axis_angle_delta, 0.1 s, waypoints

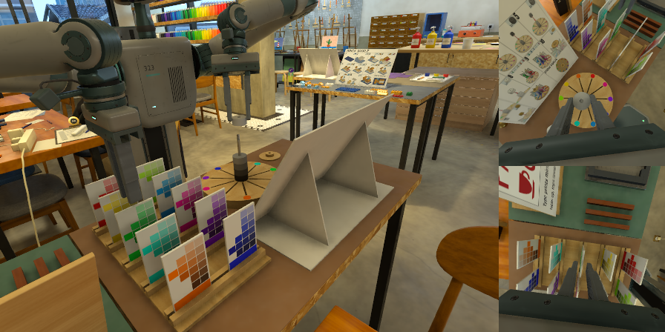R 592 -380 167, -1 0 -100, -100 1 1, 21. L 516 -17 217, 26 -26 -93, -72 -70 0, 40. Base. Camera 1090 -546 431, -65 63 -43, 71 70 -6

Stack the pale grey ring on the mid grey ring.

right position: 0.0 0.1 0.1
left position: 0.0 -1.0 -0.9; rotation: -0.86 -0.50 -0.10 0.5; gripper: 3.0
base: 0.0 0.0 0.0
